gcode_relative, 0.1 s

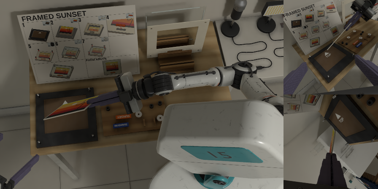R 501 101 981, 48 79 -38, -79 20 -58, 2. L 494 378 1036, 33 -77 -55, -92 -40 0, 128. Base. Camera 41 234 2131, 31 -23 -92, -61 -80 0

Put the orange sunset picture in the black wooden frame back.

T1 G91 G1 X11.3 Y7.5 Z-12.8 A-4.9 B-8.7 C5.4 S0.0
